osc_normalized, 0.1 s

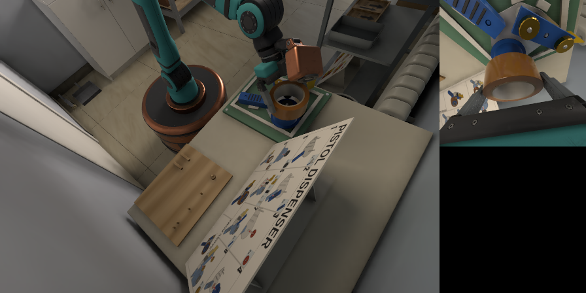R 790 -67 112, 51 -14 -85, 26 96 -1, 107. Camera 971 -441 605, -43 25 -87, 75 63 -19

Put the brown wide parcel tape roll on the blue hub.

[-0.005, -0.004, -0.016, 0.000, 0.000, 0.000, -0.77]
